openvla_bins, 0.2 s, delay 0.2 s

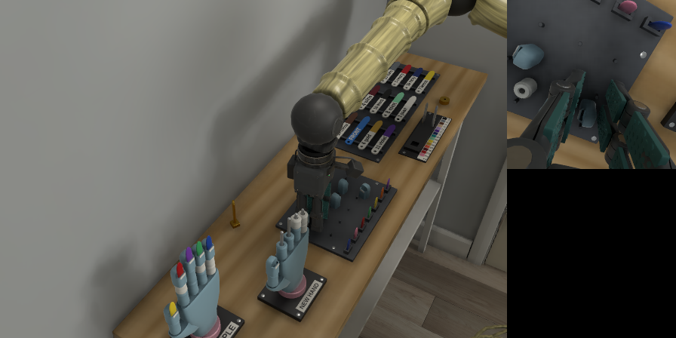R 117 90 1030, 5 75 66, -41 61 -68, 26. Camera 791, -3 -74 -67

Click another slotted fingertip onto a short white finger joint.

128 128 128 128 128 128 0
